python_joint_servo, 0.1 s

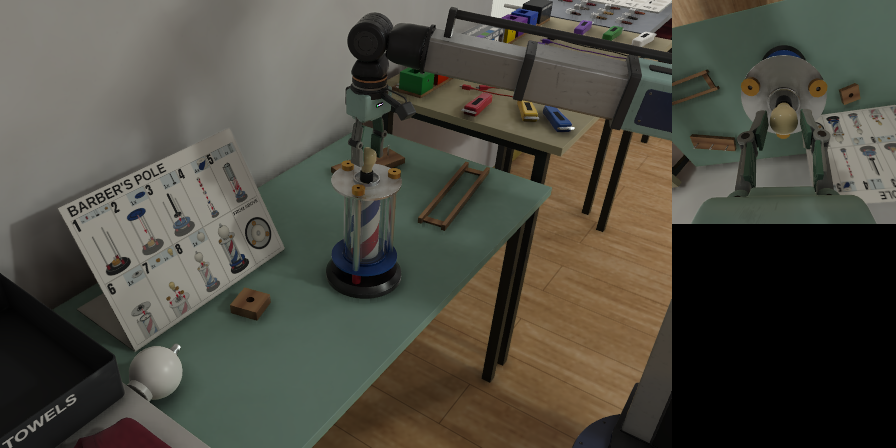R joints 71 96 140 140 0 -96 -152, 290 -694 299, 0 0 -100, 99 -16 0, 42. Torso joints 695. Base. Camera 1225 -81 893, -67 -49 -56, -59 80 0
arm.servo_j([1.239, 1.680, 0.140, 0.140, 0.001, -1.682, -2.651])
arm.gripper.move(0.042)
torso.move(0.695)
base.move(0.000, 0.000, 0.000)

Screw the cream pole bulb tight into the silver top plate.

arm.servo_j([1.238, 1.680, 0.140, 0.140, 0.001, -1.683, -2.903])
